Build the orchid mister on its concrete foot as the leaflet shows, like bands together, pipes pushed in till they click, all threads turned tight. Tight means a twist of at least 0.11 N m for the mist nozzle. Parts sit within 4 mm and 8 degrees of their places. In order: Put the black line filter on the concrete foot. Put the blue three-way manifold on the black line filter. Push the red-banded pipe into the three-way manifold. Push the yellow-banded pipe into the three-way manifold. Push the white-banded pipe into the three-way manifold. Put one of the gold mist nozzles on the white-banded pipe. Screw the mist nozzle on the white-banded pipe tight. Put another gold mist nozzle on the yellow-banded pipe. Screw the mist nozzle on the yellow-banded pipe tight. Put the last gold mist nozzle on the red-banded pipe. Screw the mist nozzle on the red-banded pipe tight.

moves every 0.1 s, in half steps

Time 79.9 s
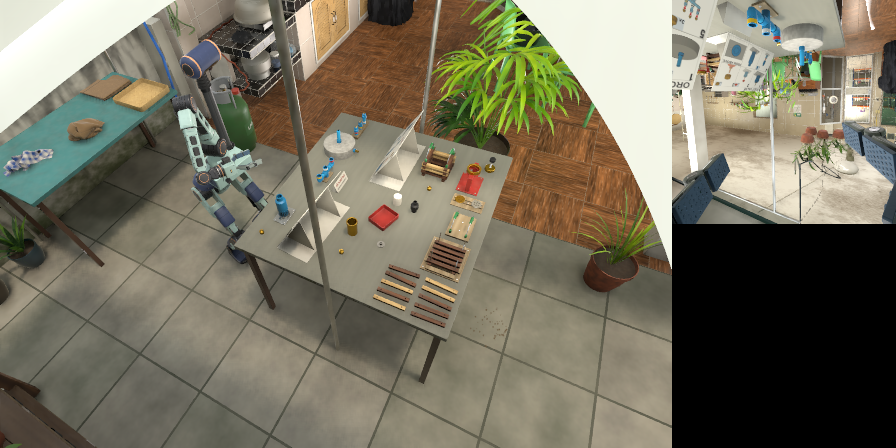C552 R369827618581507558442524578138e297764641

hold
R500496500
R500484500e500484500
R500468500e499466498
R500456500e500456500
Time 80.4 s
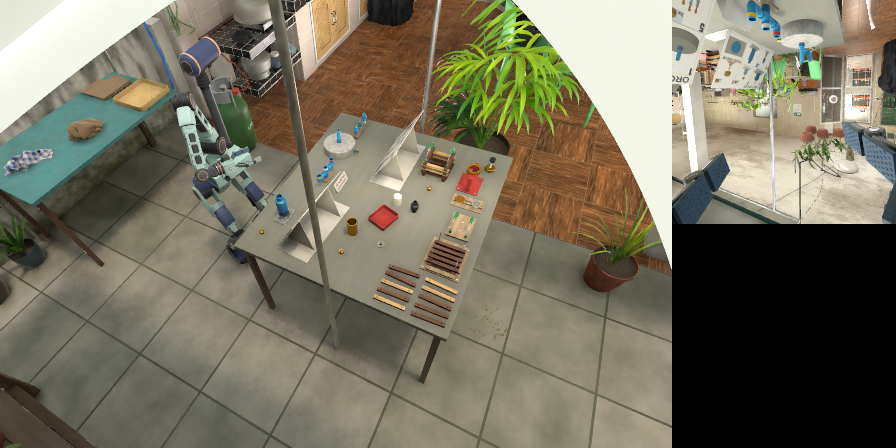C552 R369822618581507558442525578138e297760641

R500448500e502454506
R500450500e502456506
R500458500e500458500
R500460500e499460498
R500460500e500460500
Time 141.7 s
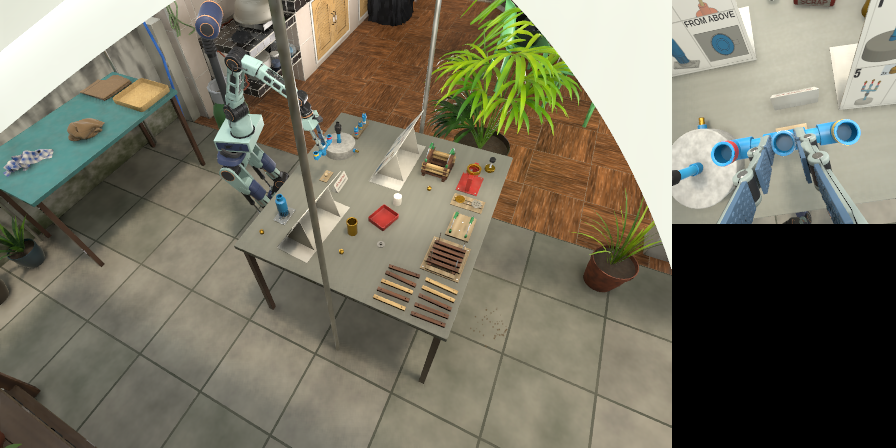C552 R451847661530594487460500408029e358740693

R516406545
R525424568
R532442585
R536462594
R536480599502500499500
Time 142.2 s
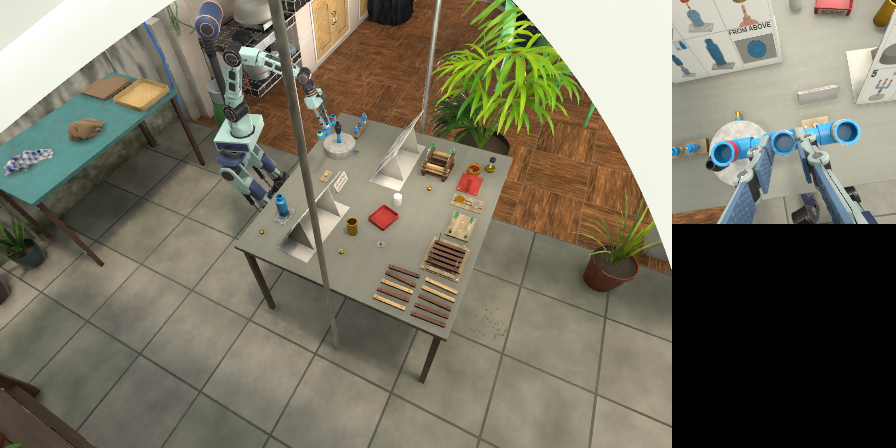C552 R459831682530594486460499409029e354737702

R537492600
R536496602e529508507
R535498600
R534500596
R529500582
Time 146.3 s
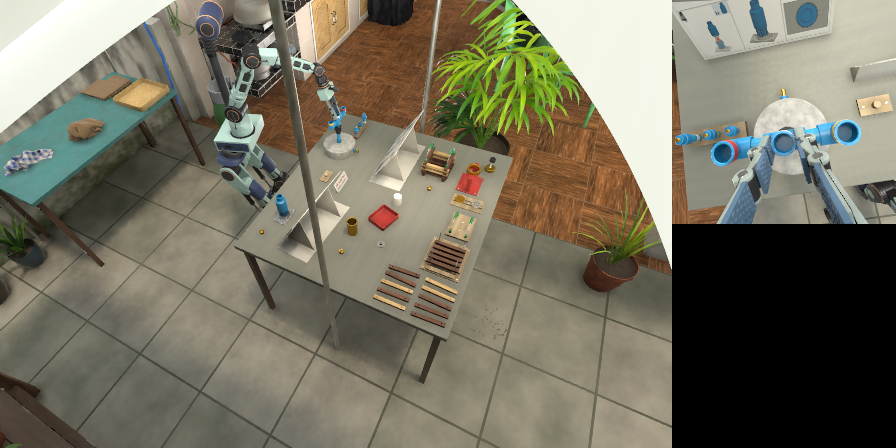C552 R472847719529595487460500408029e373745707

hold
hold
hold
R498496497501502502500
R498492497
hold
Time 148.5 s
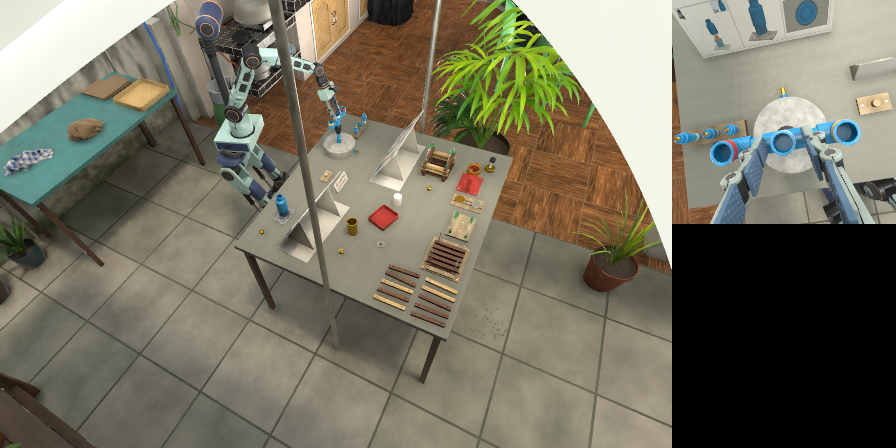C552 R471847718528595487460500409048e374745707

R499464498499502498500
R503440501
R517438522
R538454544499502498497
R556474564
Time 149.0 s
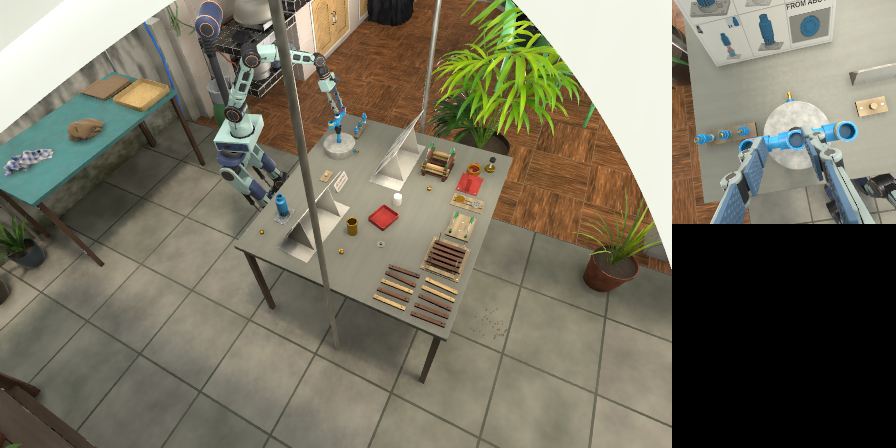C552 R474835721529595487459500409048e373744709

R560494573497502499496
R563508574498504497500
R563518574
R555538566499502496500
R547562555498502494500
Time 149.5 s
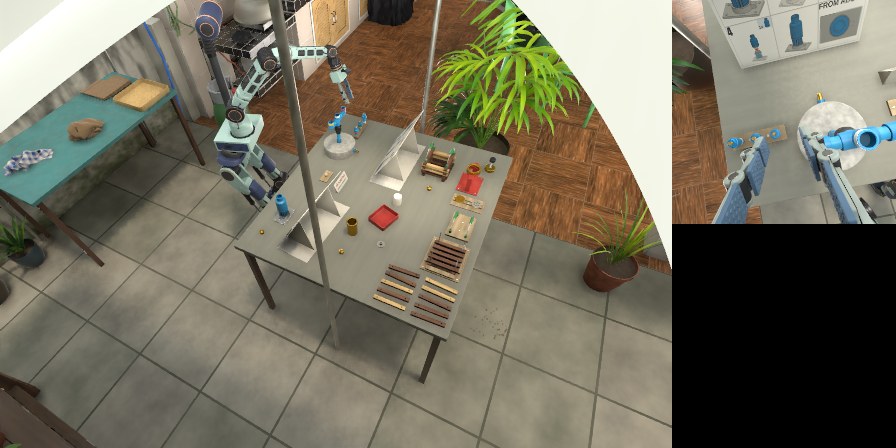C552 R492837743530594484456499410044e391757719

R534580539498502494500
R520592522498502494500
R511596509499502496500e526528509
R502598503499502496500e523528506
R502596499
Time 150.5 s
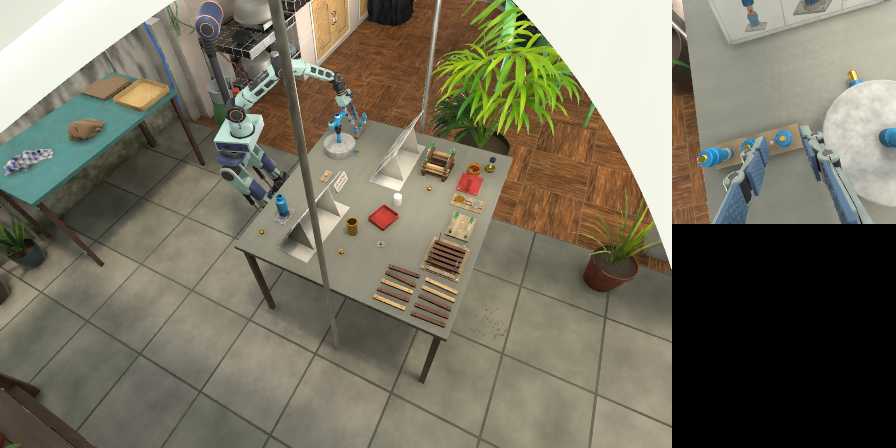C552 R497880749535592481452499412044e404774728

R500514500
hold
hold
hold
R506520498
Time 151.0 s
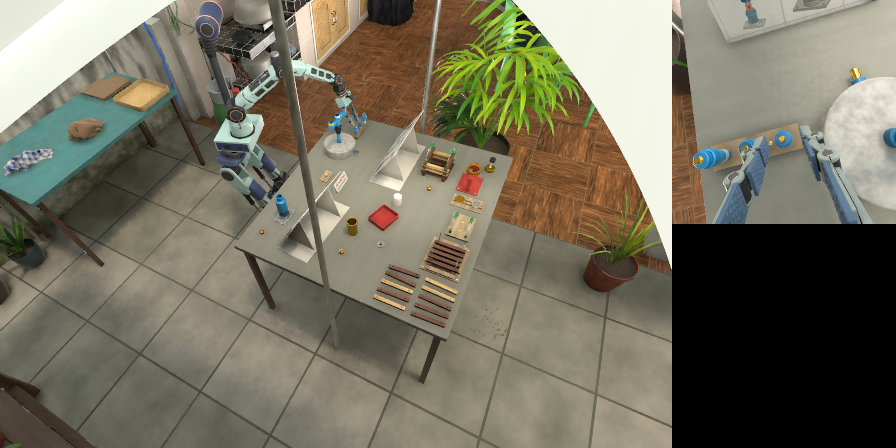C552 R497882749535592481452500412044e405774728

R511540498
R513550498
R510546500
R507542500
R504538499
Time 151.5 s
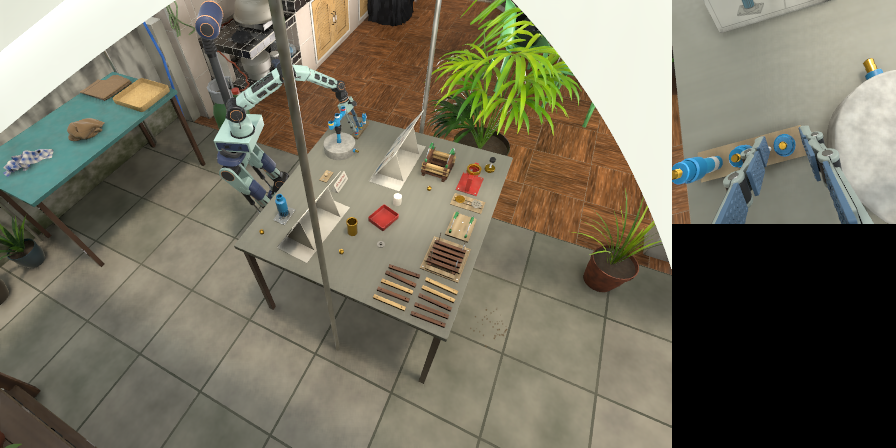C552 R500894748534592481452499412044e409782730

R502530499
R500522500
R500516500
R500512500
hold
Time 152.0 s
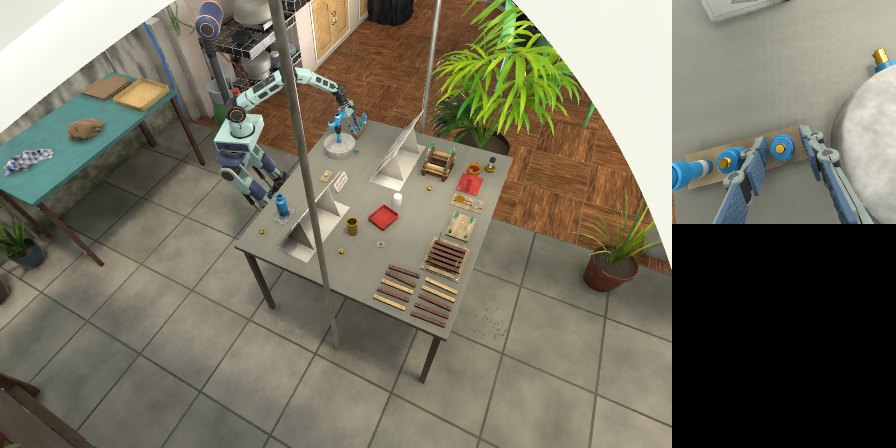C552 R500900748535592481452499412044e410786731

hold
R500498500500500500481
R500500500
hold
hold
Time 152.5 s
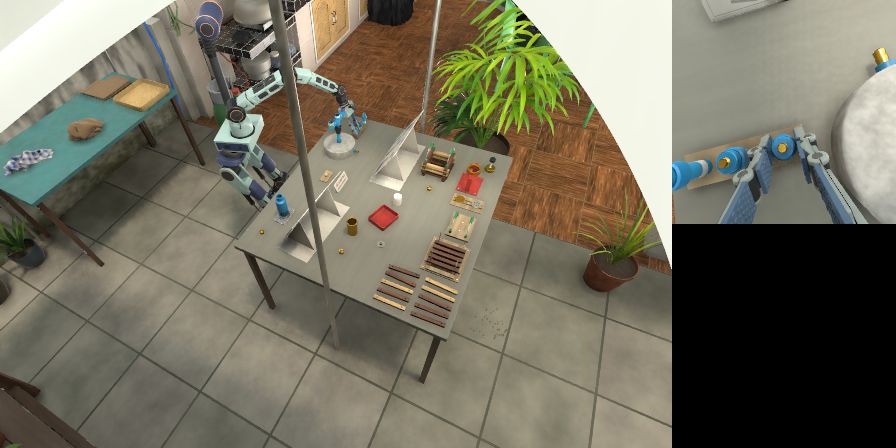C552 R500900748535592481452499412029e410786731

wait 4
R501502502
hold
hold
hold
R500472500
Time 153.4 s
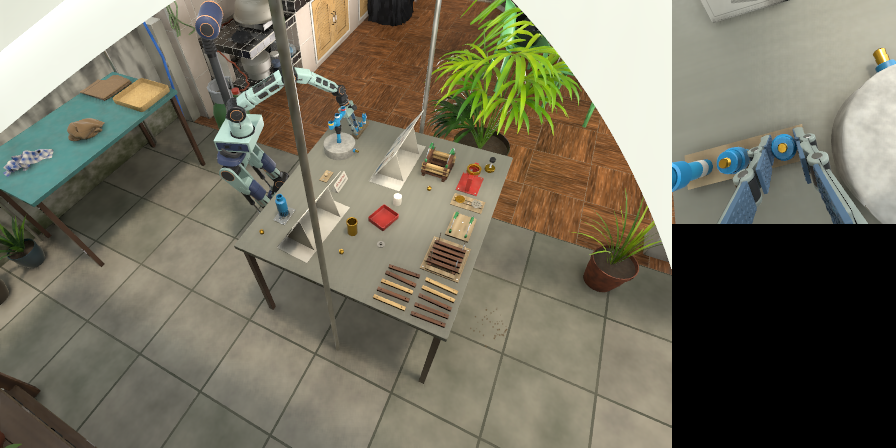C552 R500900748535592481452499412028e411786731

R501440502502496499500
R502410503500490500500e481452472
R505402504498486501500
R507398507500482500500
R507396510500480500500
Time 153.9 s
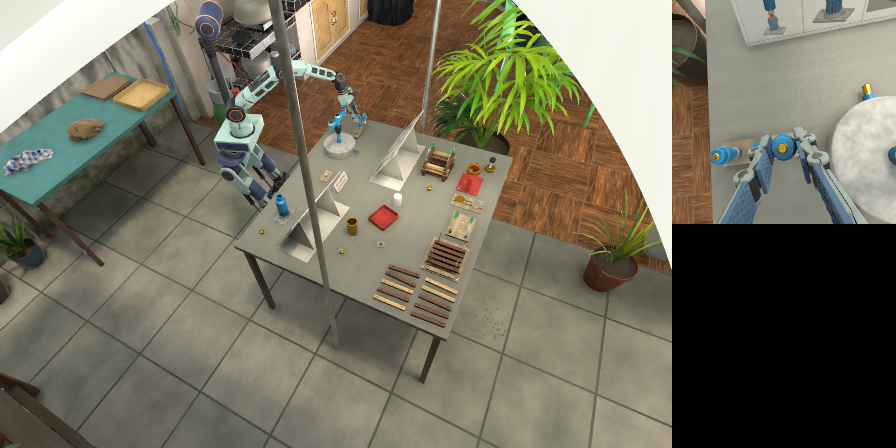C552 R501874750538592485464500407028e405774725

R508398509500480500500
R508400509501482502500
R506398505501480502500
R502398503500480500500
R497398499500478500500
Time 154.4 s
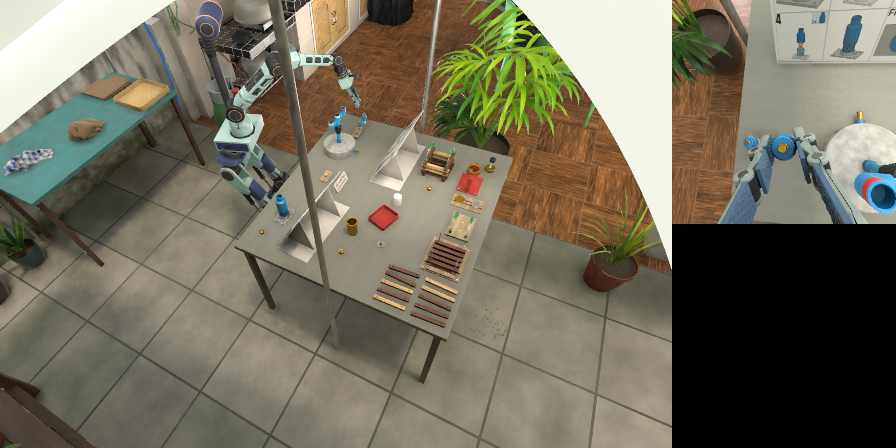C552 R503846752539592493483500402028e398764719

R488400493500476500500
R474408479500474500500e462460458
R456420465500474500500e448452449
R441452453500476500500e436448449
R434480446498478501500e430450451
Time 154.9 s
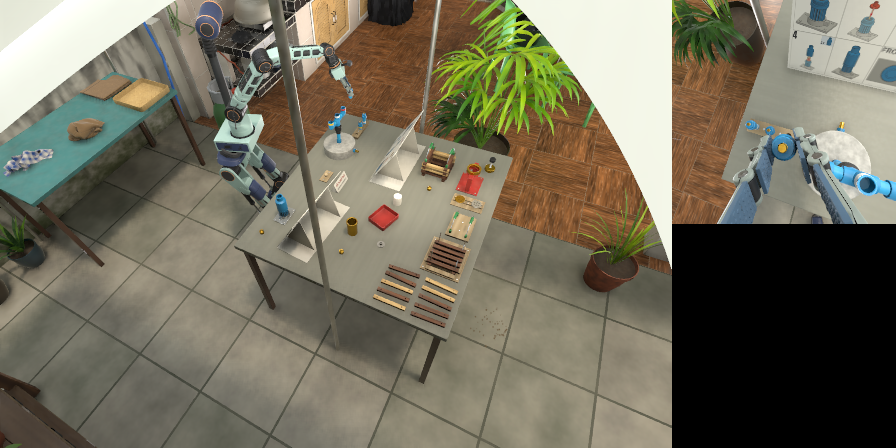C552 R492826743541591502507500400028e385752708

R441498449499484503500
R450502459499488503500
R464502472501492502500
R474500479501494502500
R488500489
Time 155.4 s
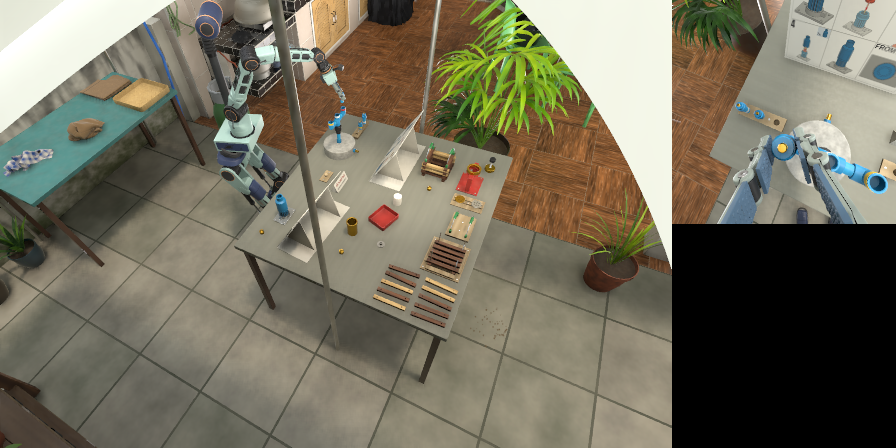C552 R481826734540592506516500401028e372744701

R497502495
hold
hold
R504522502497500499490
R505542504496500498500
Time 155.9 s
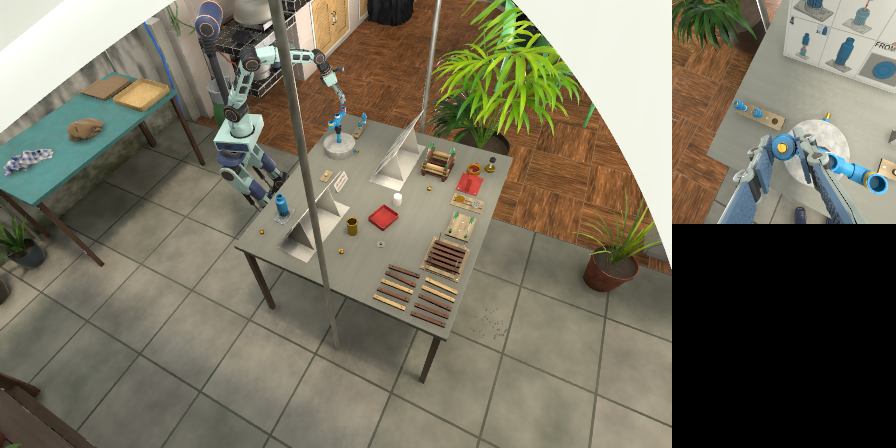C552 R481829734540592505516499401028e373745701

R505546504
R501536502
R499528498
R499520498
R500508500
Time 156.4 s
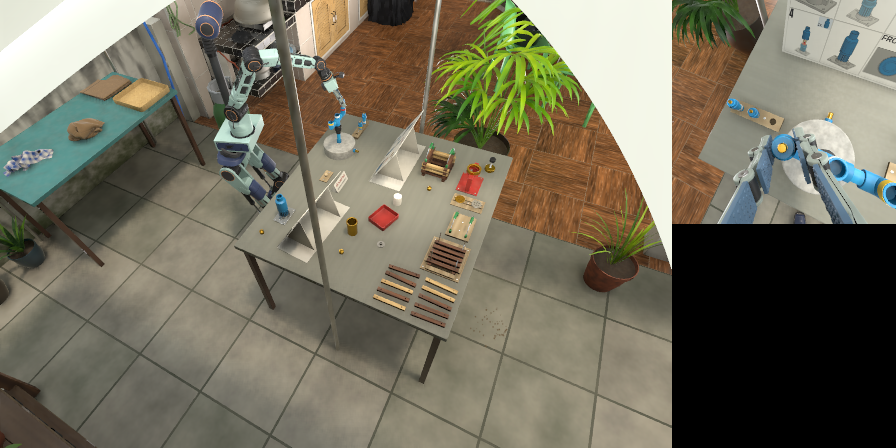C552 R481838734540591505516498401028e375746701

R500502500
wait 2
R500502500
R500508500
R500512500
R500512500
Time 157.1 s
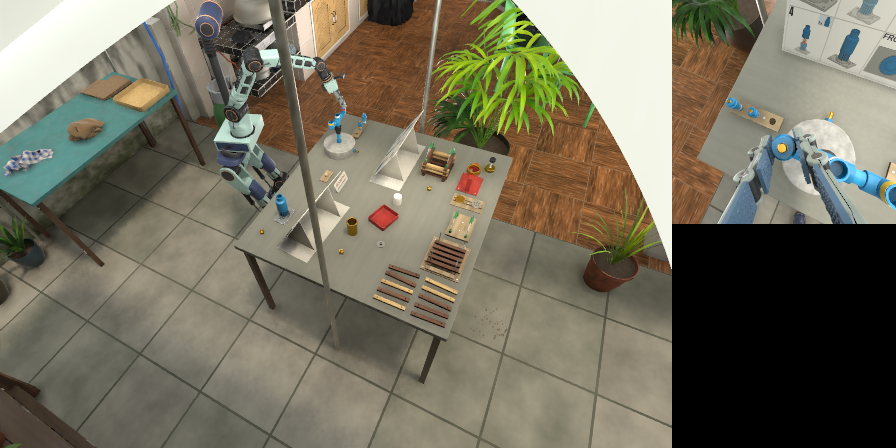C552 R481839734540591505516498401028e376746701

R498510501
R497510499
R499516498
R499520498
R499524498
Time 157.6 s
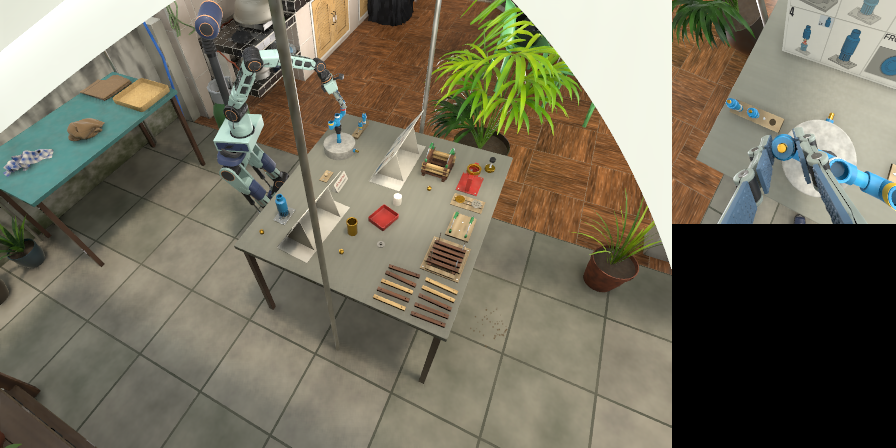C552 R481840735541591505516498401028e376746702

R499528498
R499532498
R503502501500500500500
R501502497499500503500
hold
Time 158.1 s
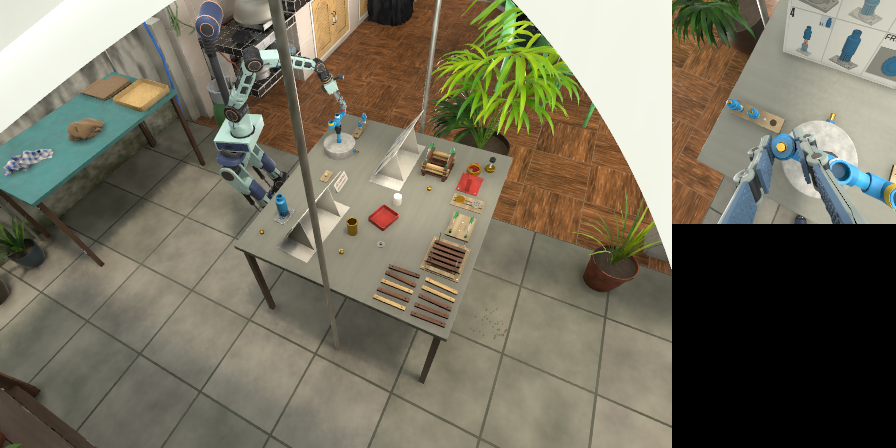C552 R482840735542591505516498401027e375746702

hold
hold
hold
R498498497498500504500
R498496497
R499494498
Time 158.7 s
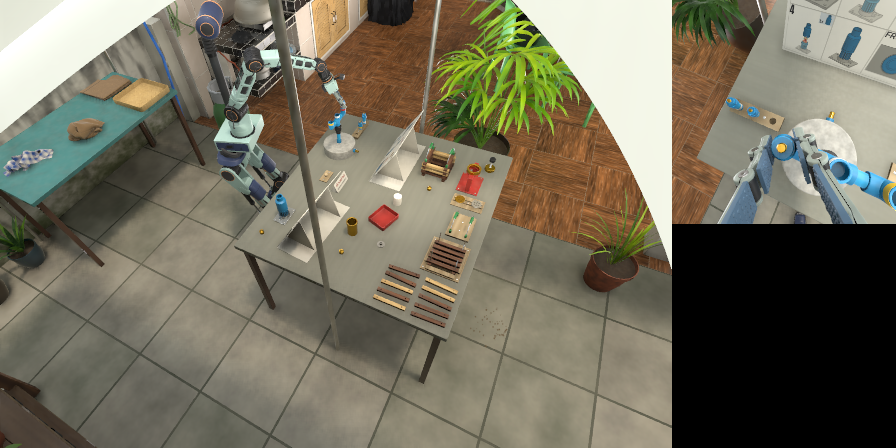C552 R482840735540591505516498401027e376746701

hold
hold
R499498498500500500500
hold
hold
hold
R500500500
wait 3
R500500500500500500517
hold
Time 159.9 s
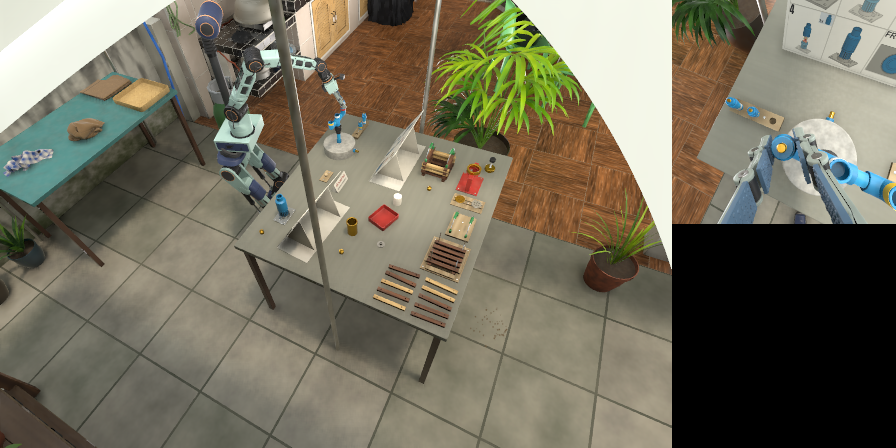C552 R482840735540592505516499401028e376747701

hold
hold
R500492500
R499466498
R502442503
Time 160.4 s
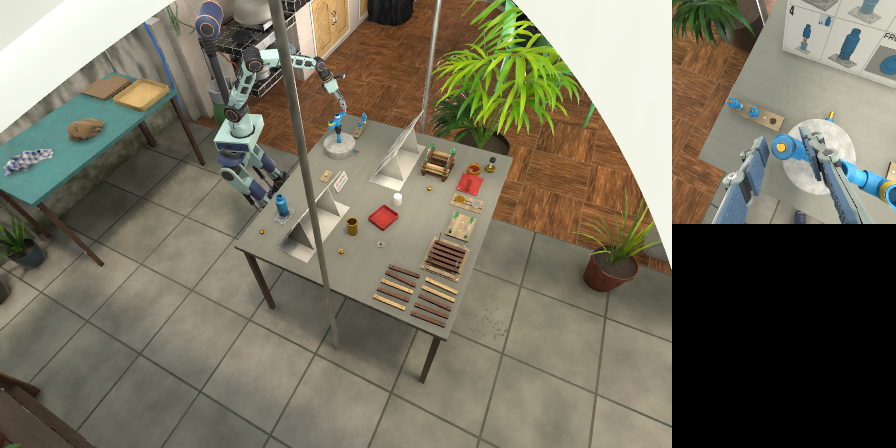C552 R482837734540592505516498401045e375746702

R519440524
R539452546
R554476565
R561498572
R564520572
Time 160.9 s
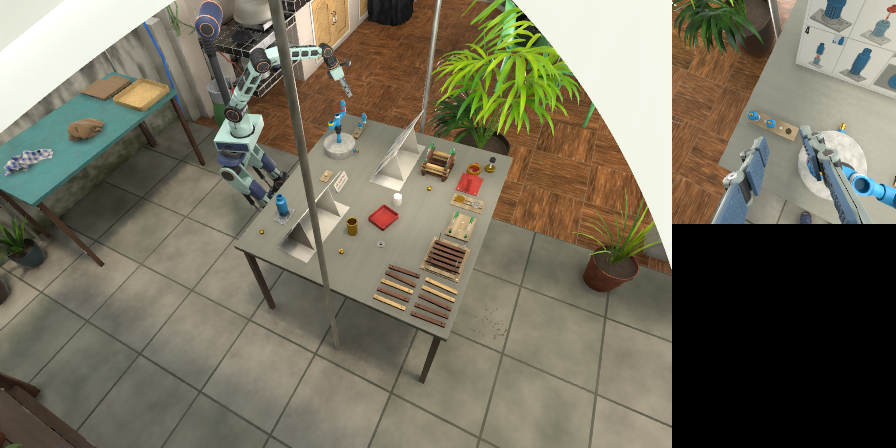C552 R492827747539592505516499401045e385752708

R557540565501498497497
R543564548
R530582533
R519596521
R511600512e524530500
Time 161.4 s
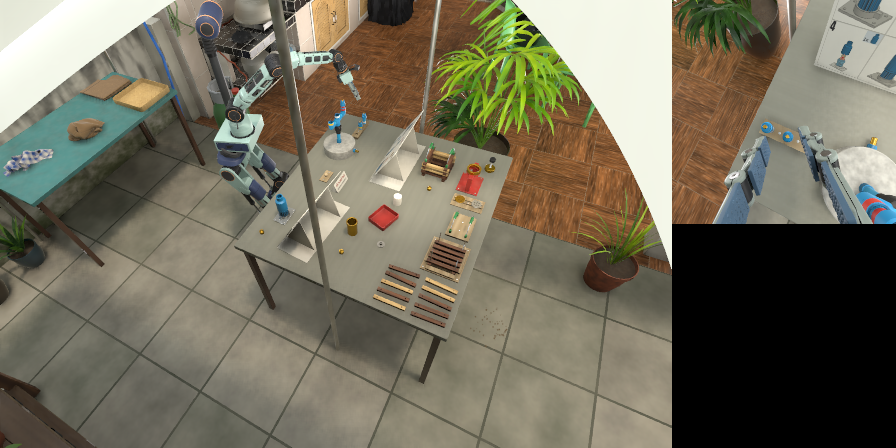C552 R503845760540592506517499401042e399764716

R504602502
R502600499
R500594500
R499588498502498499500
R499574498
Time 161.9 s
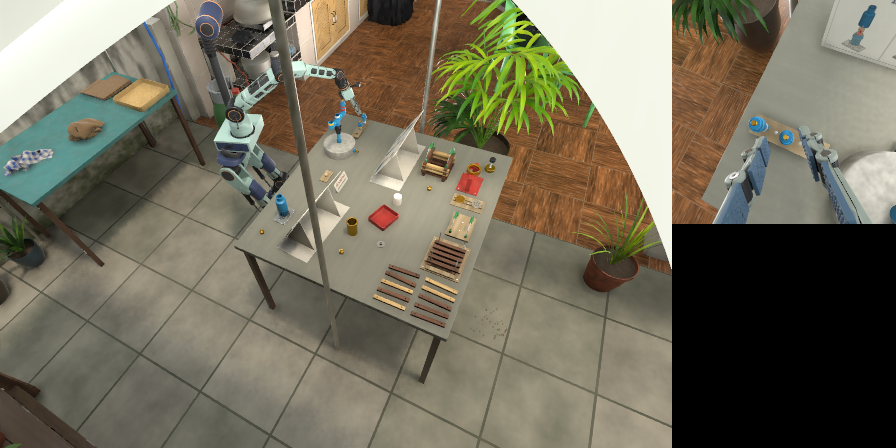C552 R504870760540591506517499402042e405773717

R499556498
R498544501
R500530500
R499516498
hold
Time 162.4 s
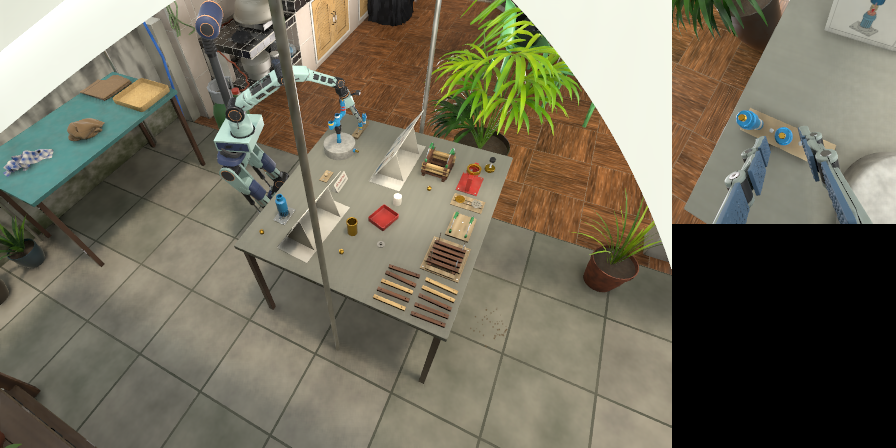C552 R504883760540591507518499402042e408777718

hold
hold
R503502501
R508518504
R513536505
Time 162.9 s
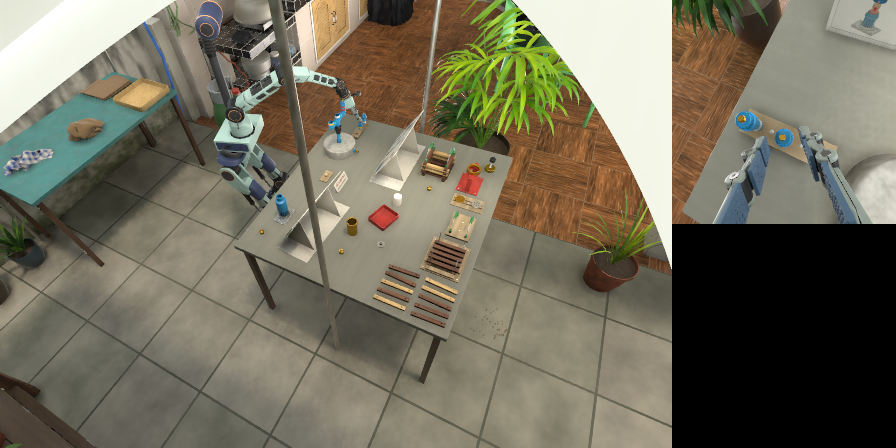C552 R504884760540591507518500402042e409778718

R516546506
R513546505
R508544504
R506536501
R503528501
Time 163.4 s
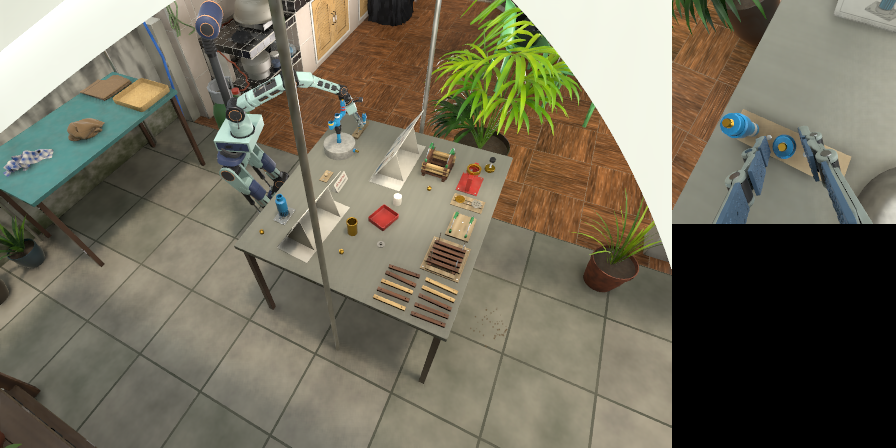C552 R507897762540591507518500402042e413787721

R500522500
R500514500
R500510500
R500506500
hold
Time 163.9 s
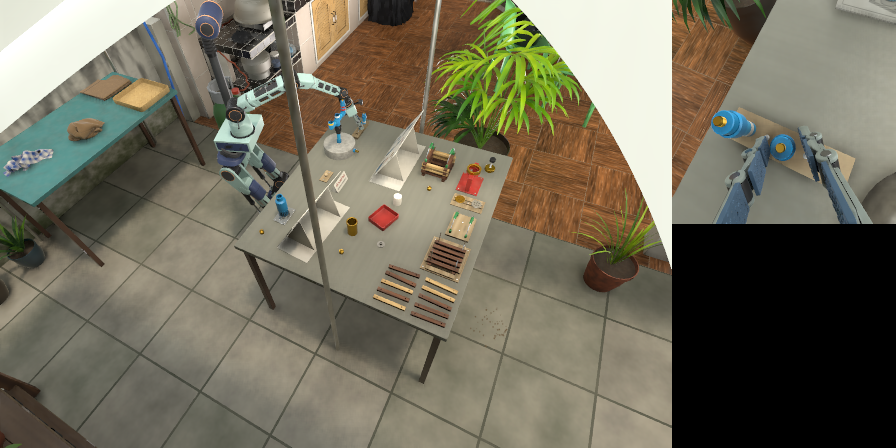C552 R507900762540591507518500402042e414789722

hold
R500500500500500500483
hold
hold
hold
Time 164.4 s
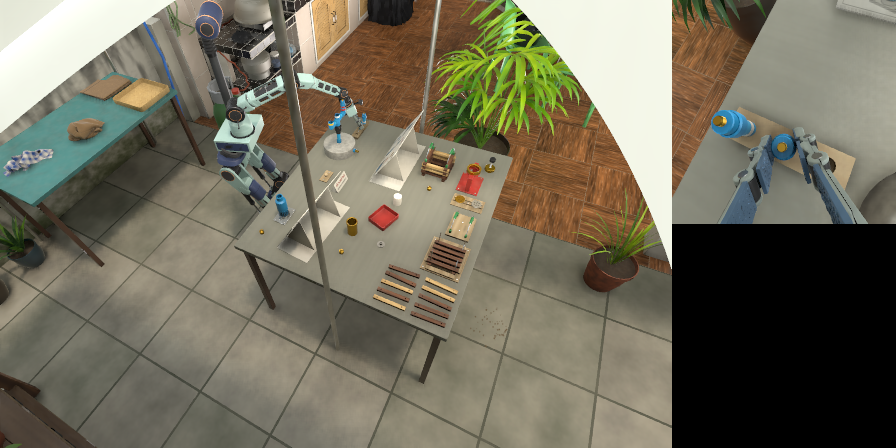C552 R507900762540591507518500402028e414789722

hold
hold
R500468500e494484487
R500432500
R500404500
R498398501
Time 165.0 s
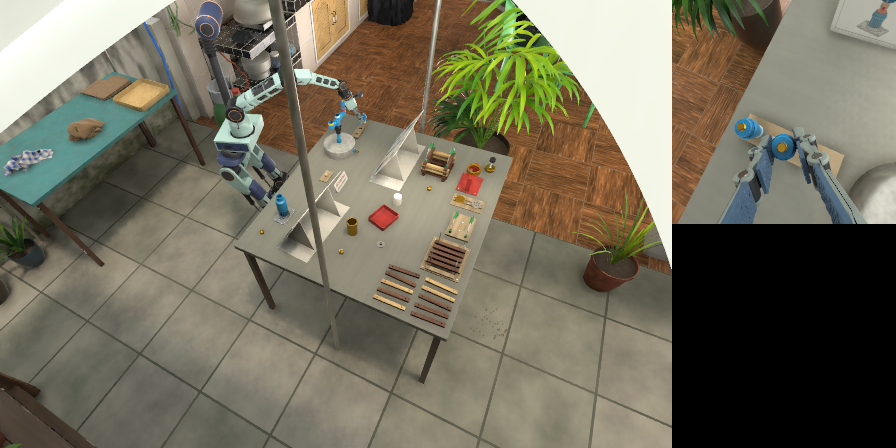C552 R508885762541591507518499402028e411783719

R500392500
R500390500
R500390500
R500390500
R500392500e482474491
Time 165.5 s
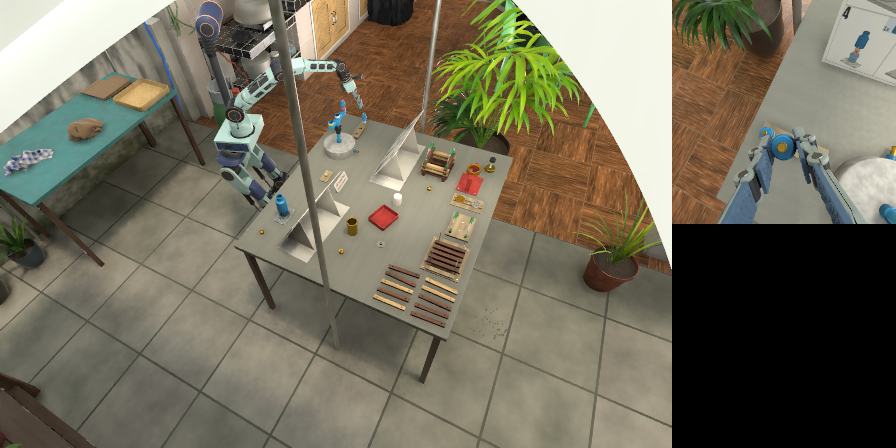C552 R507857762541591507518499402028e404771717

R499394498
R498392494
R494392492
R490394485500502500500
R481398476500504500500
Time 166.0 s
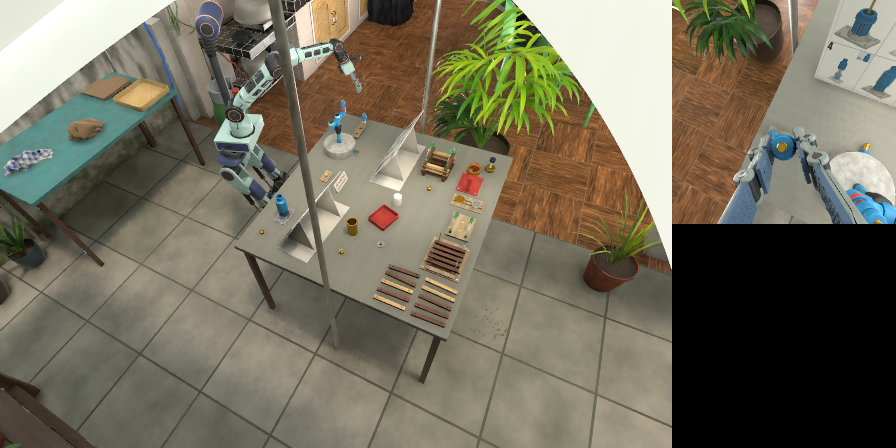C552 R506827759541591507517499402028e398764716

R473404465500504500500
R466410453500506500500
R457424440501508502500
R450440430501508502500
R443456420500508500500
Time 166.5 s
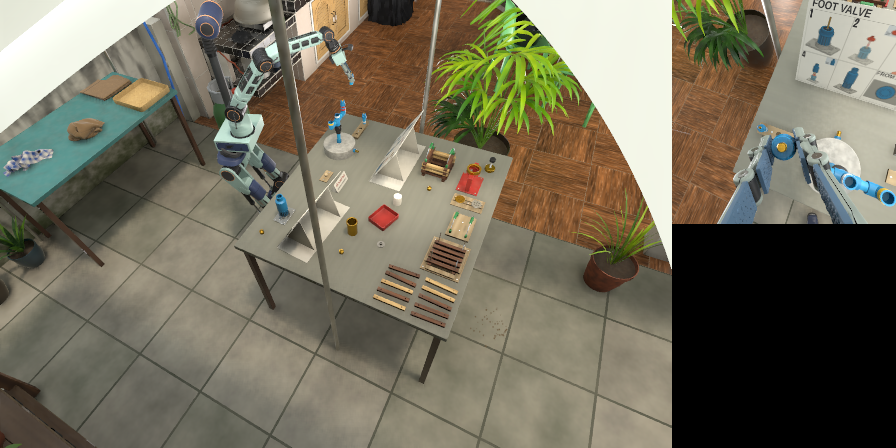C552 R496805745541591505511500401028e385752710

R437472415498510501500
R435486412499512503500e423458465
R435498412499512503500
R437506412499510503500
R436510413501510502500
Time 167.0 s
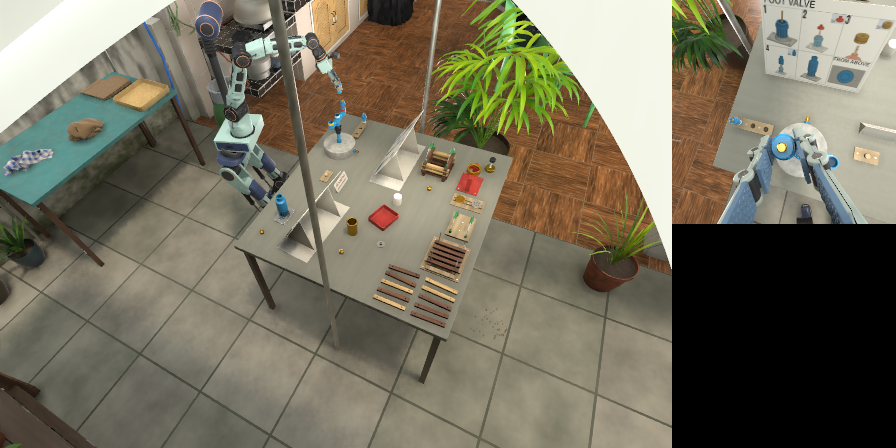C552 R478802721542591501501500400028e363740702

R437518415500510500500
R442532419498510501500
R453554435499508503500
R468572457499506503500
R483576475
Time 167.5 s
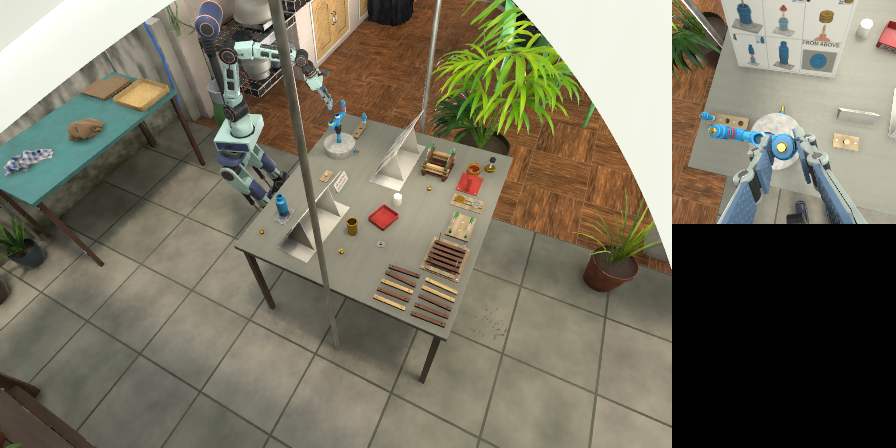C552 R464816701541591497493500400028e349736705

R494566492
R500550500
R501538502
R500518500
hold
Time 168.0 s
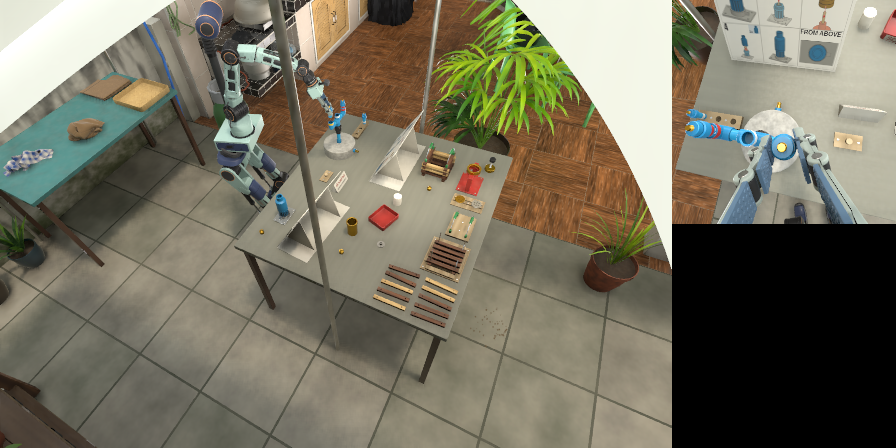C552 R463826701541591497493500400028e351736703

hold
hold
R499522503499500498490
R496544505
R498548504
R498538501
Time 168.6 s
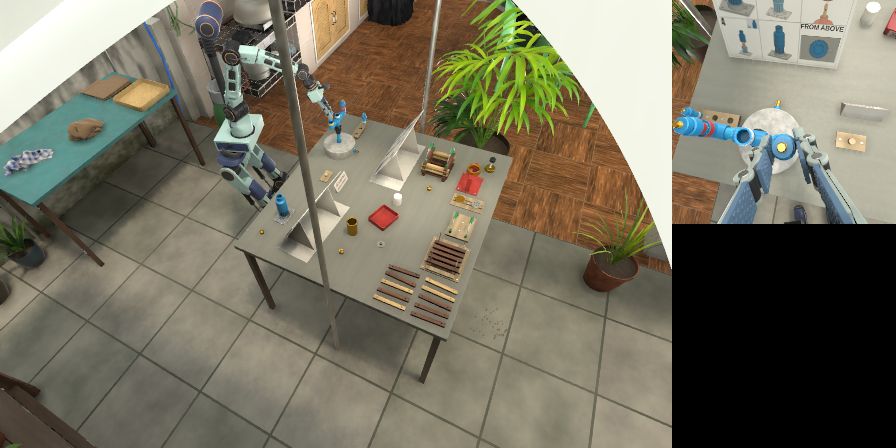C552 R463833702542591497493499400027e352737703

R500528500
R500518500498500501500
R498510501
hold
hold
R499502498
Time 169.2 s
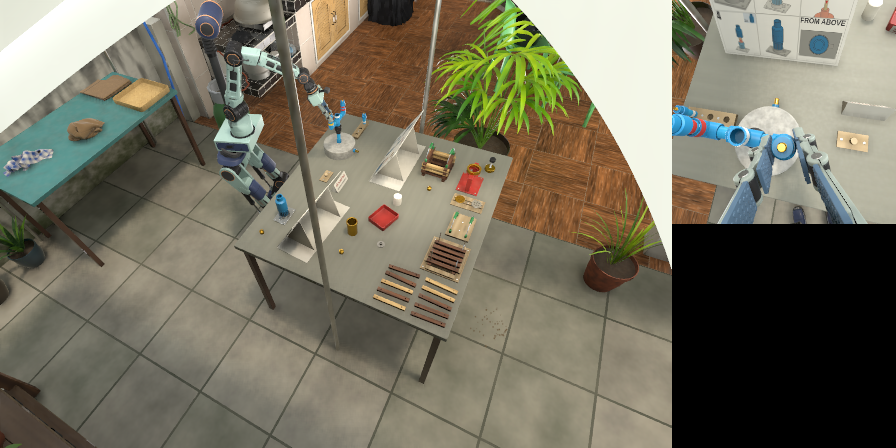C552 R463838702541591496493499400027e354737702

R499506498
R500510500
R498510501
R497510499
R499510498
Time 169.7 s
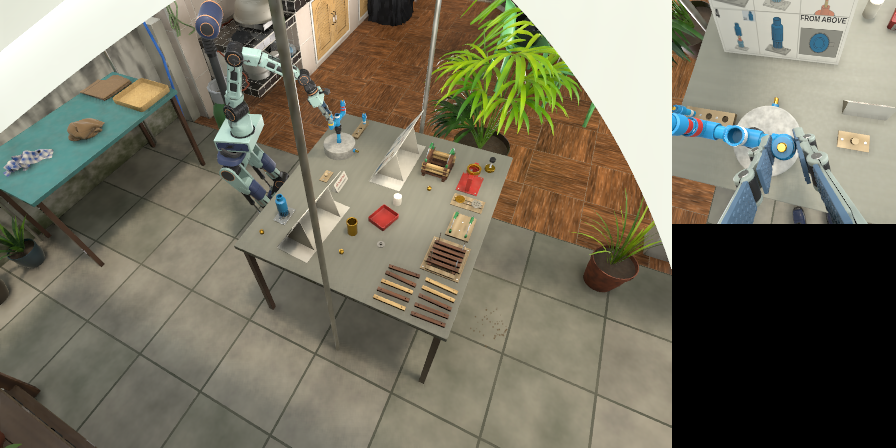C552 R463840702542591496493499400027e355738701

R500514500
R498518501
R498524501
R500528500
R497532499
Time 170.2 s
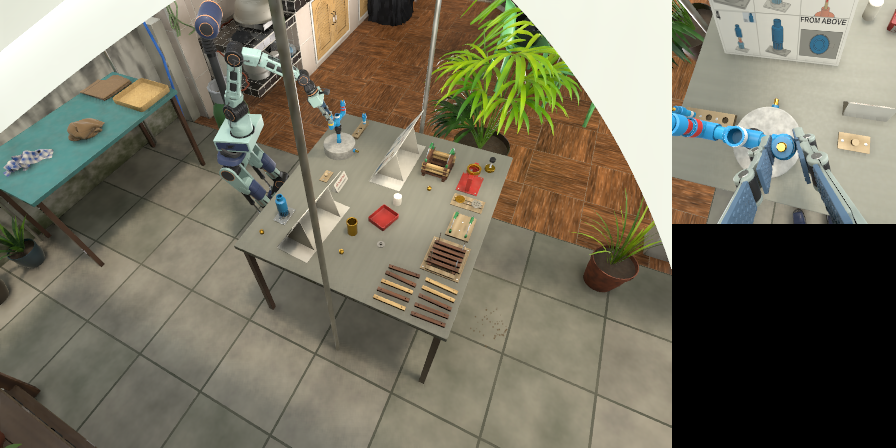C552 R463840702543590496493499400027e356738701

R500502500501500502500
hold
hold
hold
hold
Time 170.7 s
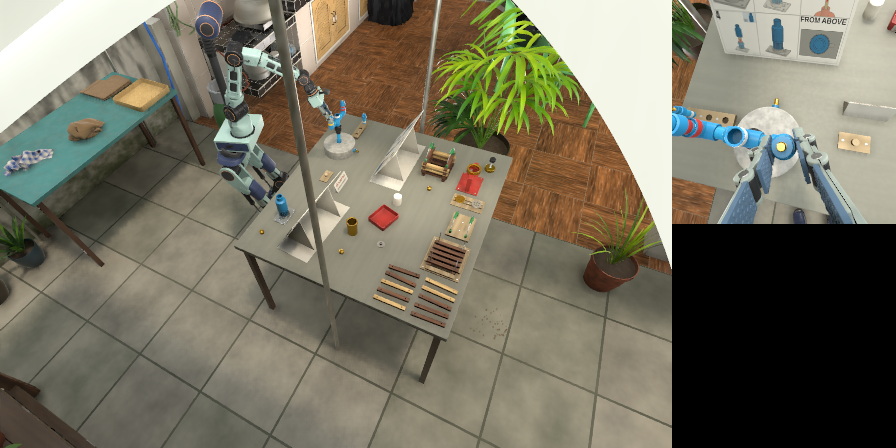C552 R463840702542591496493499400027e355738702

hold
R497498499
R497494499
hold
R497494499501500502500
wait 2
R497498499500500500500
hold
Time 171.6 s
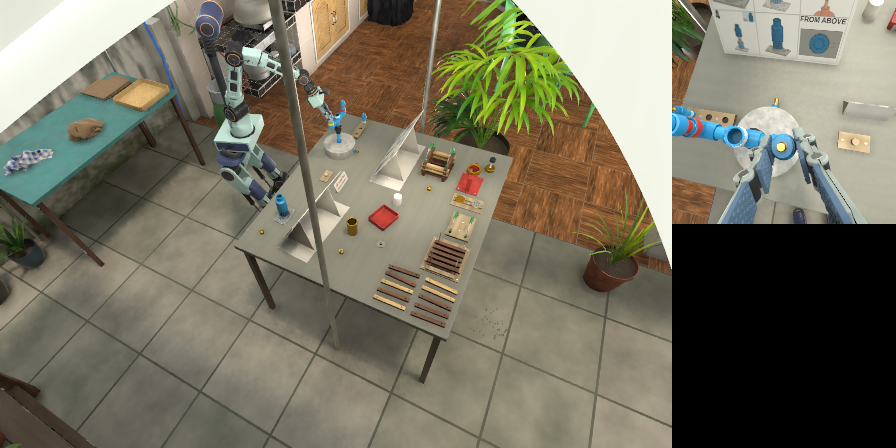C552 R463840702542591496493499400027e355737702

hold
hold
R500500500
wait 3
R500500500500500500517
hold
hold
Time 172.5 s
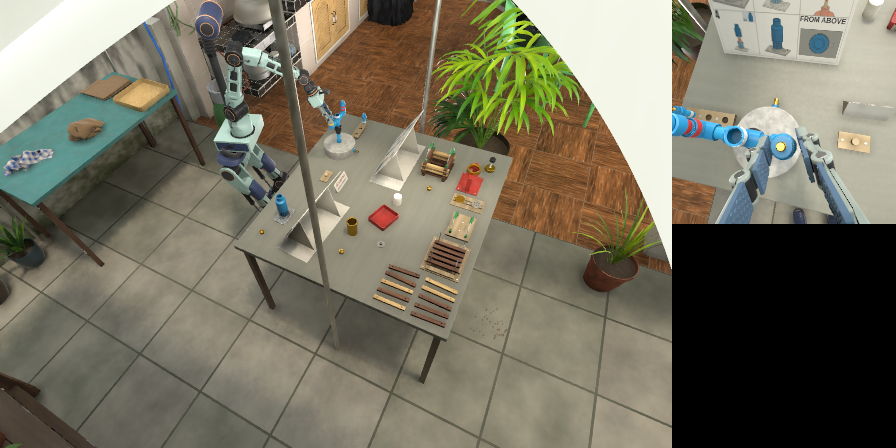C552 R463840702542591496493499400034e355738702

hold
hold
hold
R500492500
R497464499501500502500
R499436503501498502500
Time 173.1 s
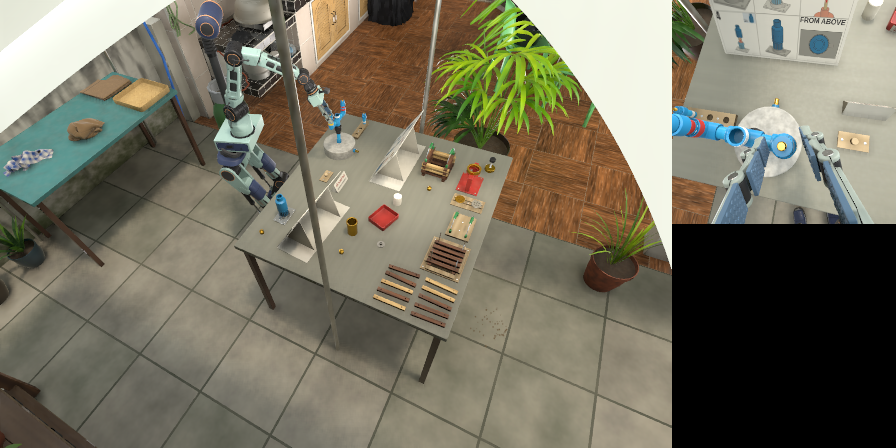C552 R463837702542591496493499400045e354737702

R511424516500496500500
R527432535500494500500
R543456563500492500500
R553480578501490502500
R559492586500490500500
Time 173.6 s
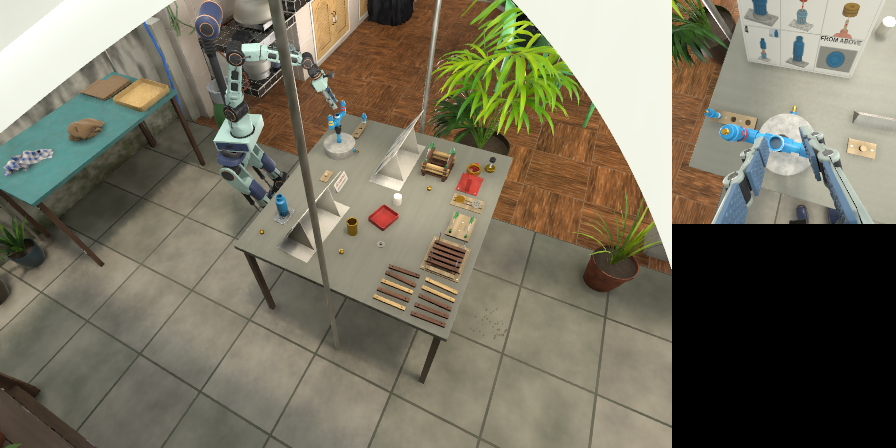C552 R470822712541591499498499400045e358738703

R559496586500492500500
R557498587502492499500
R558500584502492499500
R558502584501492497500
R558504589501492497497
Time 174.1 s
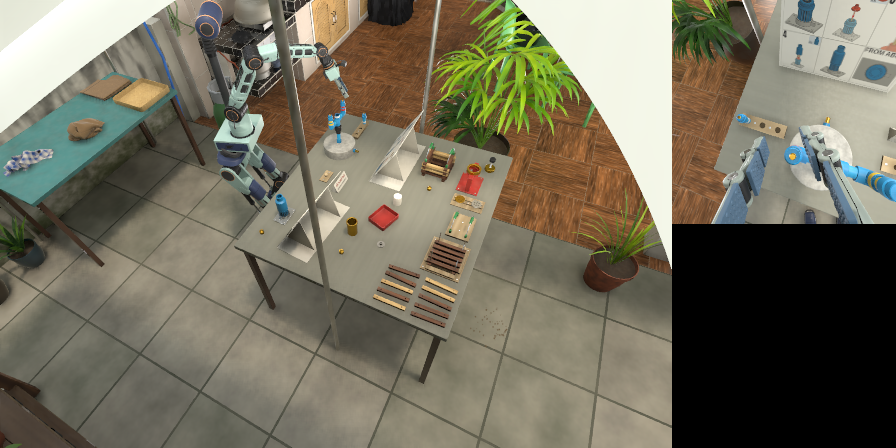C552 R486821736541591502506500400045e377746706

R557508587501492497500
R557514582502490499500
R555524584502490499500
R552536579501490497500
R548550574501490497500e557562536
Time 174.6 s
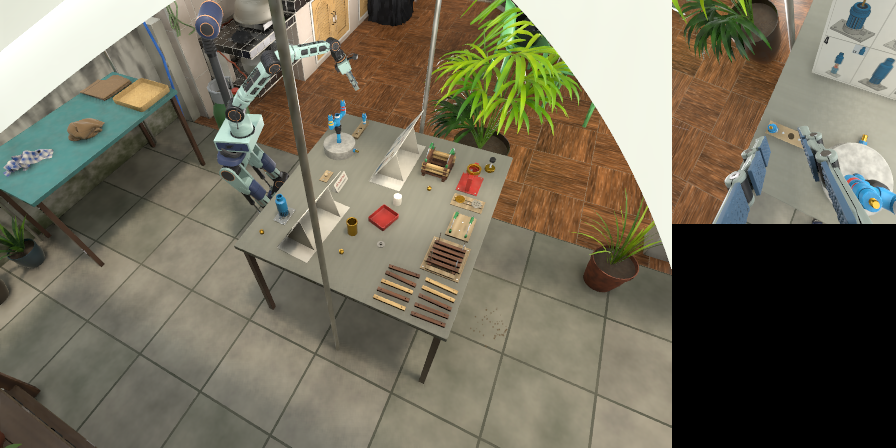C552 R503827761540591506516500401042e396761718

R543564563501490497500
R534582549501488497500
R523592533501488497500
R512596514503492498500
R503600505503492498500
